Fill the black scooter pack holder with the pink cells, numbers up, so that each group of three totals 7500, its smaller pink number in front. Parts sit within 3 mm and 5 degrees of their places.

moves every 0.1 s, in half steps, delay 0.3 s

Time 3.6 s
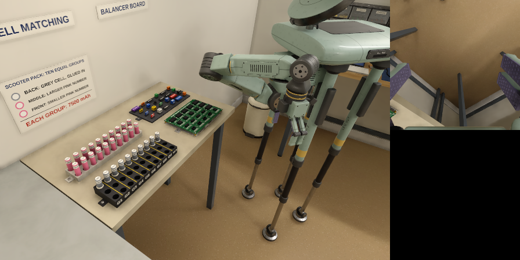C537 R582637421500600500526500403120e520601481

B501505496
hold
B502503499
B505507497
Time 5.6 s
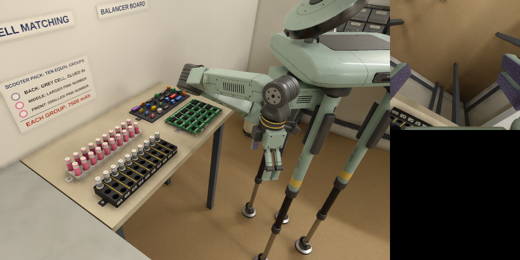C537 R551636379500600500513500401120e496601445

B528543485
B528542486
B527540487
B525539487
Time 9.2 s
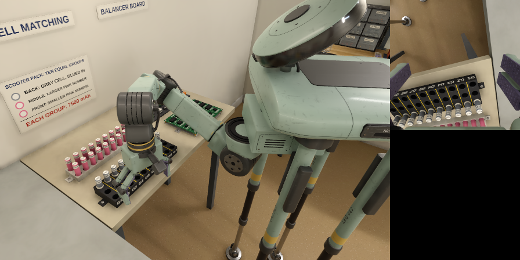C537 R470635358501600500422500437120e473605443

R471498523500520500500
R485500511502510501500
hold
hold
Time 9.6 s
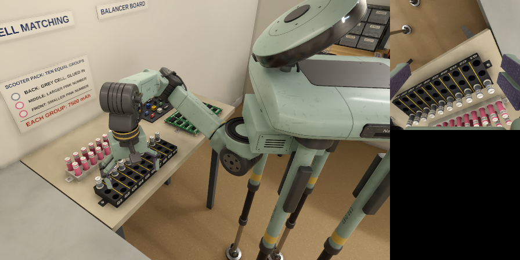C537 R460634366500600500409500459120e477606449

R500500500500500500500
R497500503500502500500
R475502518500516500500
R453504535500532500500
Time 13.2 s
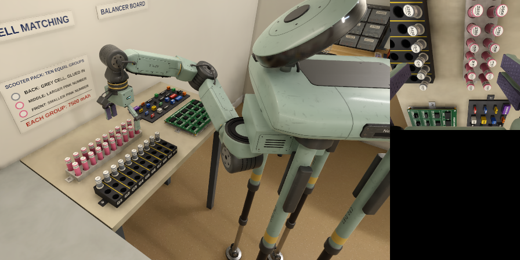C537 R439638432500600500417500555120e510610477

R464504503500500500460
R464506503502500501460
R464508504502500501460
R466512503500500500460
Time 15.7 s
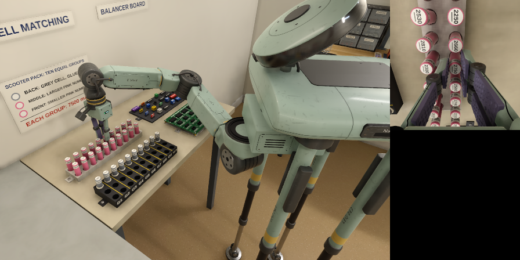C537 R417654434500600500417500555016e496617472

R504418500
R513412499
R542426493
R573450491
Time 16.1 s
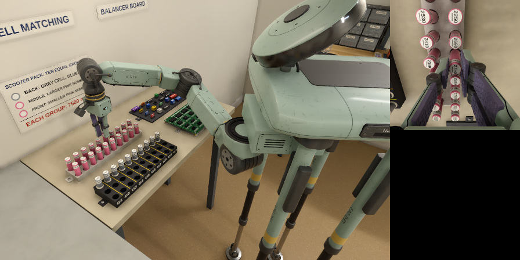C537 R417648434500600499417500555016e495614471

R590472492
R592488492
R591498490
R593500490
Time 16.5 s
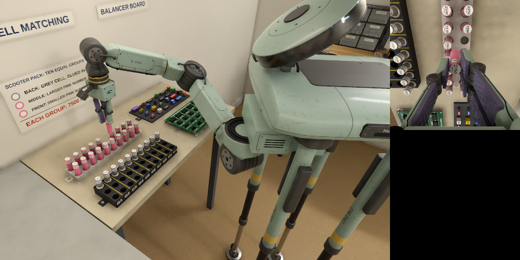C537 R426632433499600500417499555016e501606470

R593502490e566500523
R593508490e585480513
R593516489e588484512
R589526489
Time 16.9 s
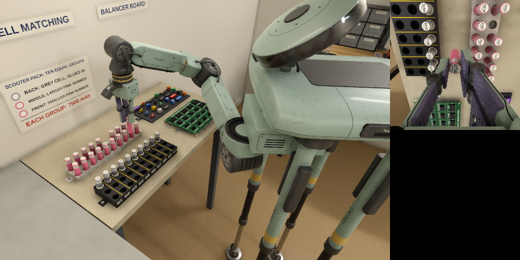C537 R446630431499600500417499555016e515606477

R559546494499500497500
R531562498
R512556498
R504540500
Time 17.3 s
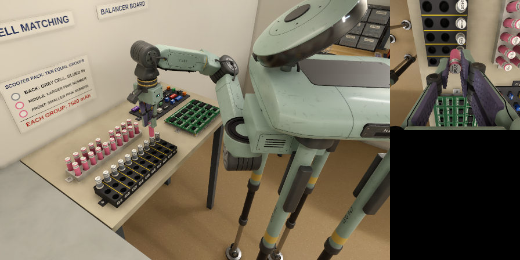C537 R466633429499600500417499555016e533605481

R500518500
R500504500
hold
hold
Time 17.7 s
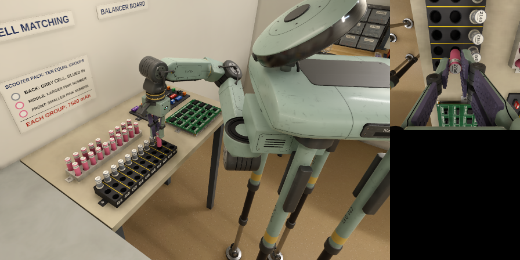C537 R470645428500600500416500555016e536611483

R500500500500492500500
R498504499500486500500
R498512499500490500500
R500522500
R500532500e516494498
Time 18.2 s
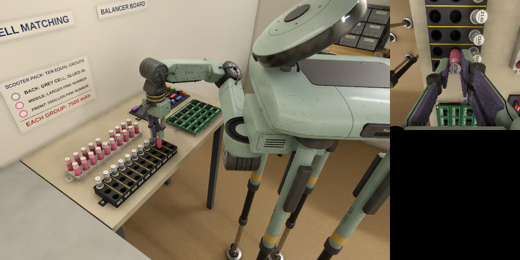C537 R470646428500600500414500552016e536612484

R500538500e526482495
R500528500e519488497
R500514500500500500510
R500504500500500500506
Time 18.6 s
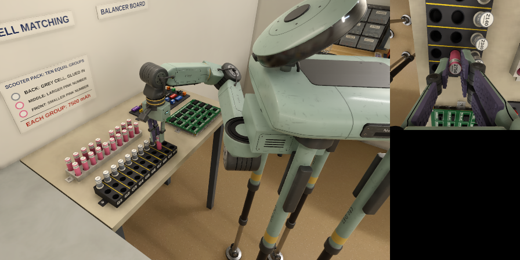C537 R470650428501600500413501549016e537613484

hold
hold
hold
hold
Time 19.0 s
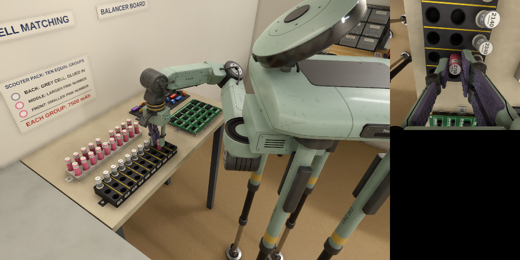C537 R470654428501600500413501549021e539611484

R500472500
R495444502
R466442514
R434460529500500500505
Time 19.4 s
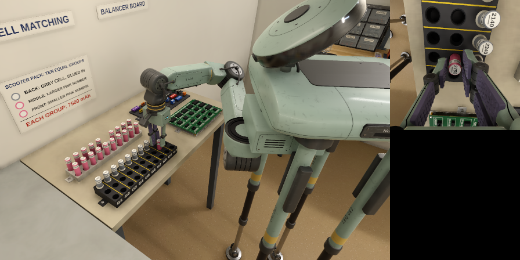C537 R470654428500600500413500549022e539611484

R413480538500508500500
R410494541500514500500
R408502540502510501500
R405506543
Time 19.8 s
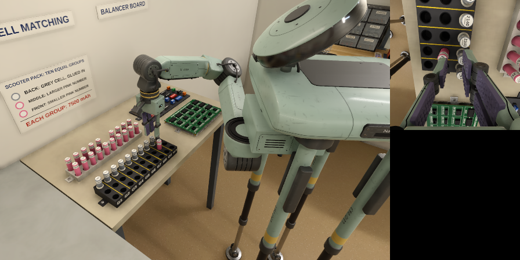C537 R463643432500600500413501549022e533607481

R405510543
R410514541
R429522531
R450526521
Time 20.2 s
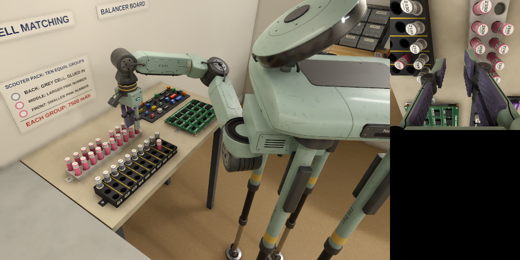C537 R440643442501600500417501555027e516607478

R476518512
hold
hold
hold
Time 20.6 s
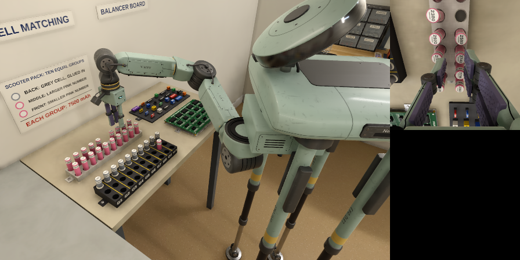C537 R427647447501600500417501555027e509609476

R498524499
R498544499500500500486
R500536500
R502516501
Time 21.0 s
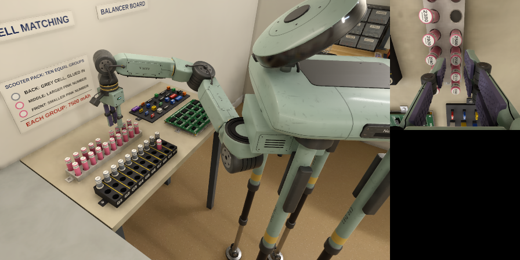C537 R426647448501600500416500555027e509609476

hold
R500502500
R500502500500500500494
hold
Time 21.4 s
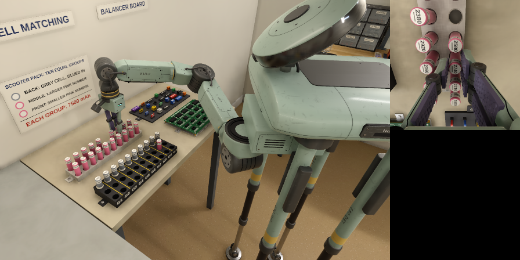C537 R426654448500600500416500555017e509612477

R500498500
R500472500
R500440500
R502416496
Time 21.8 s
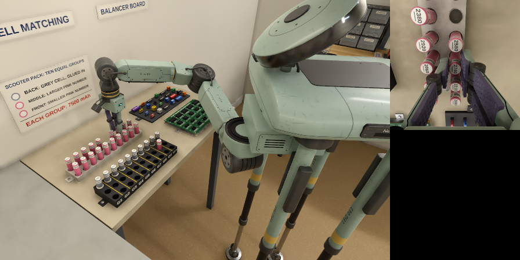C537 R426654448500600500416500555016e509613477

R508412490
R532430470
R555450451
R561474445
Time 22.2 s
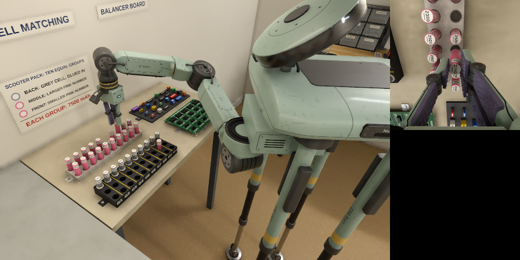C537 R426643447500600500417500555016e508607475

R560488444
R556498447
R556500447e520500508
R556502447e513512512
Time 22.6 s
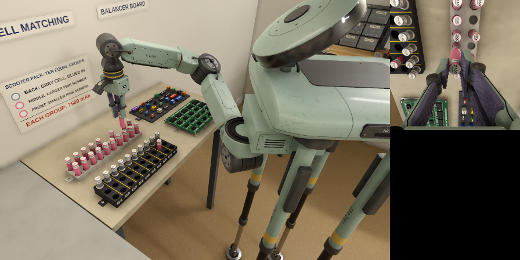C537 R436631438500600501416499555016e513601473

R559508446e511514511
R562516443
R562524443
R543544459
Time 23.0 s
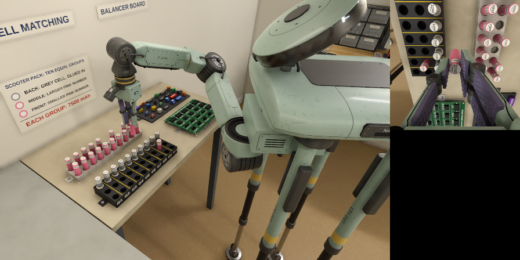C537 R448631427500600501416499555016e518600475

R524562479
R508556492
R502538496
R501520498
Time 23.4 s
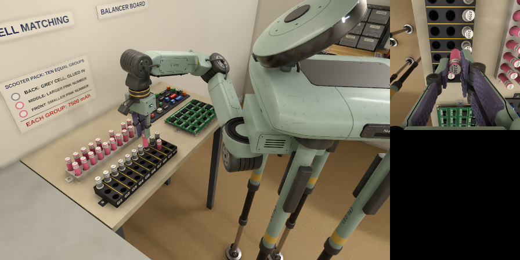C537 R460636416500600501416499555016e521602477

hold
hold
hold
R499510502
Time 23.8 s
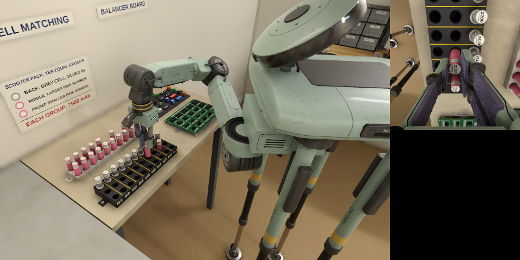C537 R461646415500600500417500555016e521606479

R499522502
R500536500
R500540500
R500528500
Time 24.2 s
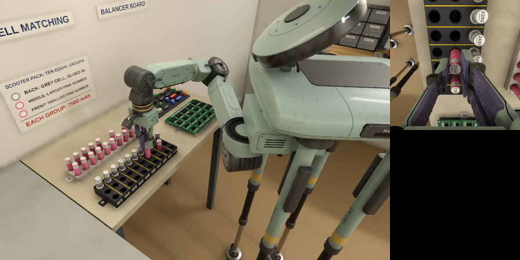C537 R461647415500600500416500555016e521606479

R500514500500500500510
R500504500500500500506
hold
hold
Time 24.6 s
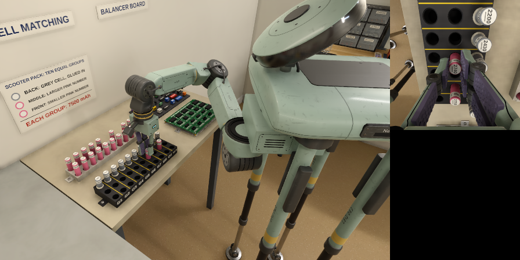C537 R461654415500600500416500555017e521609480

hold
hold
R500470500
R495444502
R468444519
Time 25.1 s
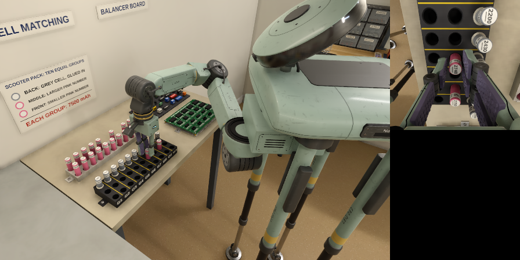C537 R461654415500600500416500555022e521609480

R438460540500500500505
R422480552
R417496555
R414508557
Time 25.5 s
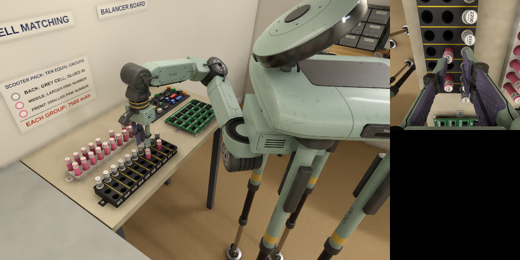C537 R457644418500600500416500555022e520606478

R415516558
R432524545
R454526529
R477518514
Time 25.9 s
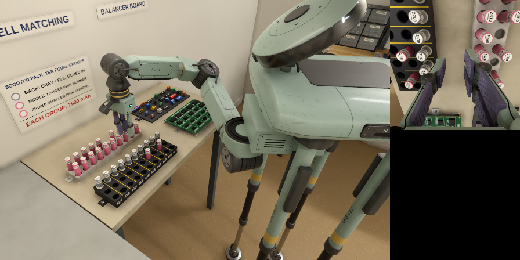C537 R438643430501600500417501555027e512608477

R493506506
hold
hold
R500524500
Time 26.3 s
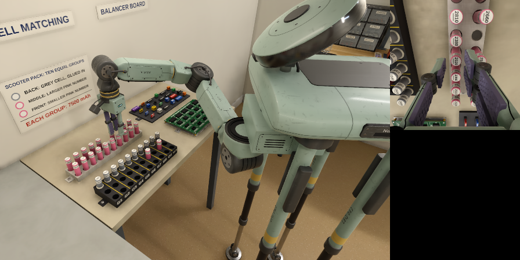C537 R430647435501600500417501555027e507611476

R500544500500500500485
R500534500
R501516498
hold
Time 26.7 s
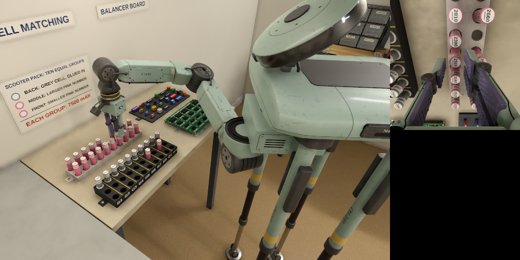C537 R430651436501600500417500555027e507612476

hold
hold
R500502500500500500495
hold
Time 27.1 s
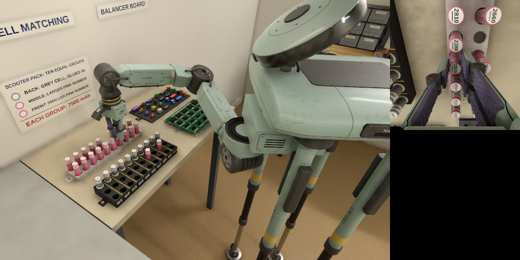C537 R430654435500600500417500555016e507614477

hold
R500472500
R500440500
R502416496
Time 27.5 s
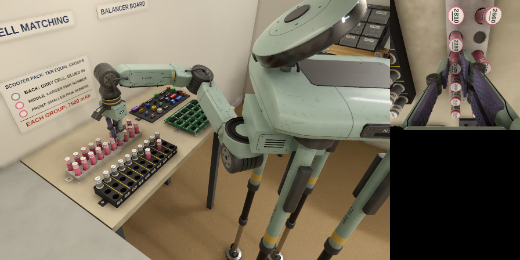C537 R430654435500600500417500555016e507614477

R506412490
R523426464
R540452439
R547472428
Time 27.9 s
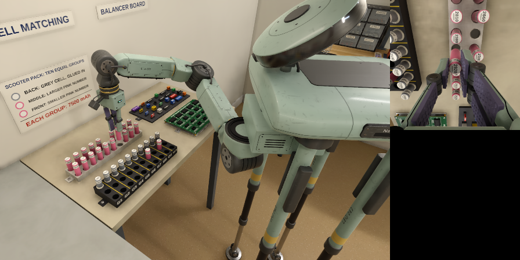C537 R430640435500600500417500555016e507609475

R546488430
R545498432
R548506431
R549516427e505484493
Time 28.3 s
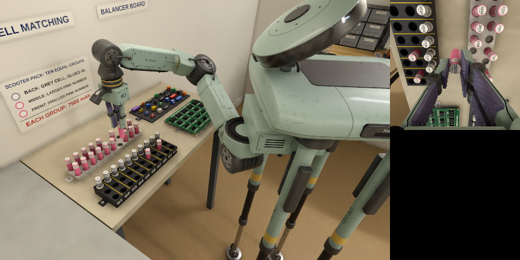C537 R439631422500600501416499555016e508601471

R547526428
R534546449
R518562473e486536514
R506556492e477554519
